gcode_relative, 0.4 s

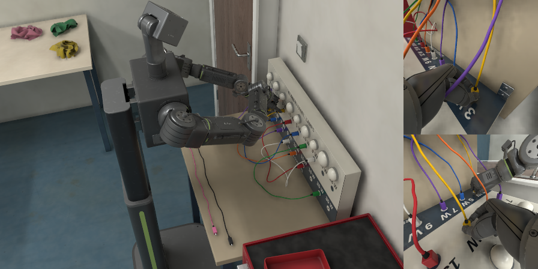R 569 166 171, 72 -28 -63, -2 91 -42, 1, tips 17 31 104, 14 51 105, 6 38 53, -8 37 47, -18 35 42. L 565 324 55, 72 30 -63, 0 91 42, 2, tips 15 -30 104, 14 -49 106, 5 -38 53, -9 -36 47, -19 -35 42. Base. Camera -55 -1282 1440, 13 73 -67, 97 -23 -6

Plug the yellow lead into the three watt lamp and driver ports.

T1 G91 G1 X-10.5 Y5.3 Z1.3 A0.0 B0.2 C0.0 S2.4
T1 M100 (thumb) 0.3 -29.1 14.7
T1 M100 (index) -5.3 31.2 16.0
T2 G91 G1 X-11.8 Y-3.4 Z0.1 A0.0 B0.2 C0.0 S4.3
T2 M100 (thumb) -4.2 35.5 15.3
T2 M100 (index) -6.8 -36.5 16.9
T2 M100 (middle) 0.1 1.7 7.9
T2 M100 (ring) 0.1 2.4 6.9
T2 M100 (little) 0.7 2.0 5.3
M100 (base) 0.7 0.0 -0.1
